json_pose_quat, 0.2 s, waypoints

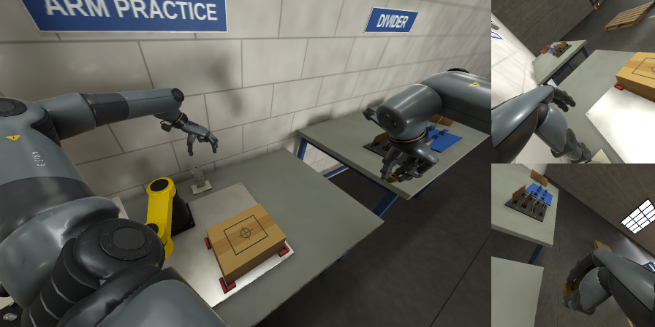R 646 -102 362, 0 0 -100, 60 -80 0, 22, tips 16 25 124, 25 63 125, 6 63 125, -14 43 57. L 495 531 285, -2 -2 -100, -79 61 0, 81, tips 17 2 124, 28 -95 125, 6 -96 125, -13 -40 67. Base. Head 35 39. Camera 121 49 680, 64 45 -62, 57 -82 0
{"right": {"position": [0.646, -0.102, 0.362], "rotation": [0.000, 0.949, 0.315, 0.000], "gripper": 0.022, "thumb": [0.016, 0.025, 0.124], "index": [0.025, 0.063, 0.125], "middle": [0.006, 0.063, 0.125], "ring": [-0.014, 0.043, 0.057]}, "left": {"position": [0.495, 0.531, 0.285], "rotation": [0.013, 0.443, -0.896, 0.005], "gripper": 0.081, "thumb": [0.017, 0.002, 0.124], "index": [0.028, -0.095, 0.125], "middle": [0.006, -0.096, 0.125], "ring": [-0.013, -0.040, 0.067]}, "base": [0.000, 0.000, 0.000], "head": [0.607, 0.673]}

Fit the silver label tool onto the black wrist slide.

{"right": {"position": [0.646, -0.102, 0.363], "rotation": [-0.002, 0.950, 0.311, 0.001], "gripper": 0.007, "thumb": [0.018, 0.036, 0.122], "index": [0.024, 0.055, 0.124], "middle": [0.006, 0.060, 0.123]}, "left": {"position": [0.497, 0.602, 0.227], "rotation": [0.014, 0.503, -0.864, 0.004], "gripper": 0.082, "index": [0.028, -0.096, 0.125], "ring": [-0.013, -0.041, 0.067]}}
